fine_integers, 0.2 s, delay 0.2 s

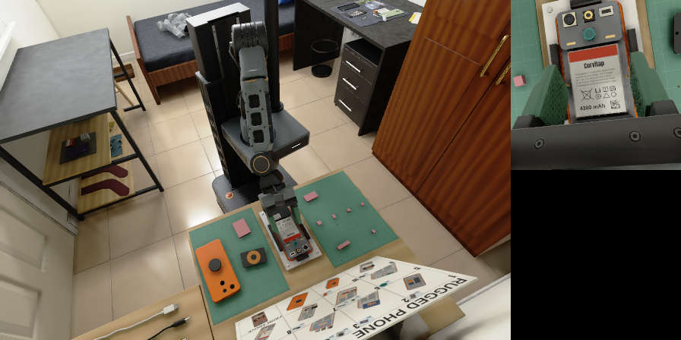R 527 -178 50, 73 -11 -68, -16 -99 -1, 61. Base. Camera 825 -391 749, -58 27 -77, 51 86 -8
52745,-17753,5047,28135,-2308,12362,6088,0,0,0

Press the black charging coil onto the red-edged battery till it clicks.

53758,-22374,6489,28242,-3032,11628,8385,17,-1,-1
